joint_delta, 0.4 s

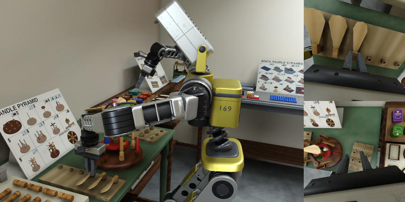R joints 130 74 -103 137 -87 83 55, 366 -240 284, 47 7 -88, 15 -99 0, 33. L joints 92 53 -111 105 -94 71 -48, 428 246 43, 1 0 -100, 98 -18 1, 13. Torso joints 355. Base. Camera -2 1178 642, 19 -94 -29, -98 -21 2

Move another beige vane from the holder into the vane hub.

R499500502500500501500500 L535492489512509527516487 B500500500
